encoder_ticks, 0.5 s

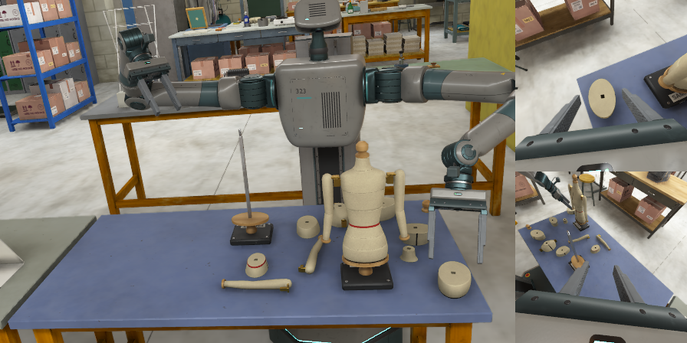R joints 89 87 -45 116 -59 87 -11, 452 -406 432, 43 51 -74, 77 -64 0, 59. L joints 97 67 -115 115 -127 48 57, 653 385 78, 58 -8 -81, -14 -99 0, 100. Torso joints 591. Base. Camera 1790 232 759, -90 -26 -36, -23 97 -10
3057,3042,1531,3368,1382,3035,1924,59,3150,2811,740,3357,607,2590,2693,100,591,0,0,2048

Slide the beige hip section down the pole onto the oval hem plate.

3057,3042,1532,3368,1382,3037,1925,59,3084,2770,729,3299,539,2535,2739,100,590,0,0,2048
